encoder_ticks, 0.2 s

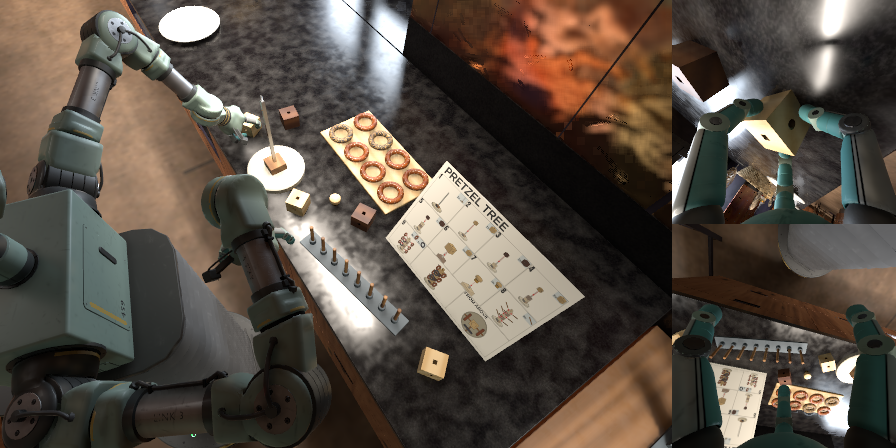R joints 106 21 -77 113 -113 125 142, 380 -44 1193, 0 0 -100, 0 100 0, 142, tips 0 -82 147, 71 41 147, -71 41 147. L joints -48 118 -7 106 -158 40 -66, 436 610 932, 41 40 -82, -59 -57 -58, 53, tips 0 28 146, 32 -17 149, -35 -18 149. Torso joints 444. Base. Camera 421 -373 1888, 17 47 -87, 95 -32 1
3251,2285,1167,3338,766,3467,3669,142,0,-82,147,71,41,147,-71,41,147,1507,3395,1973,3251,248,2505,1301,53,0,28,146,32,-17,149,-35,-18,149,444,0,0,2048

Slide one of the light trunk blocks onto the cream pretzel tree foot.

3251,2286,1167,3339,766,3467,3669,142,0,-82,147,71,41,147,-71,41,147,1545,3405,1944,3264,267,2497,1292,38,0,28,146,19,-12,147,-21,-13,147,444,0,0,2048
